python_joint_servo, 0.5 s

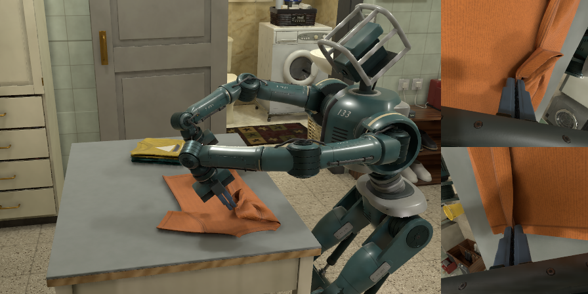R joints 102 12 -123 52 -46 106 -64, 489 -143 33, -56 -7 -82, 82 11 -57, 3. L joints 93 20 -100 51 -60 112 -49, 502 167 37, -55 -9 -83, -82 -11 56, 3. Torso joints 262. Base. Camera 780 1412 709, -18 -92 -36, -98 19 1
right.servo_j([1.787, 0.201, -2.139, 0.914, -0.807, 1.854, -1.114])
right.gripper.move(0.003)
left.servo_j([1.628, 0.351, -1.741, 0.883, -1.045, 1.946, -0.852])
left.gripper.move(0.003)
torso.move(0.262)
base.move(0.000, 0.000, 0.000)

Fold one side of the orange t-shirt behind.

right.servo_j([1.779, 0.193, -2.140, 0.898, -0.806, 1.866, -1.119])
right.gripper.move(0.006)
left.servo_j([1.616, 0.334, -1.745, 0.851, -1.045, 1.958, -0.866])
left.gripper.move(0.006)
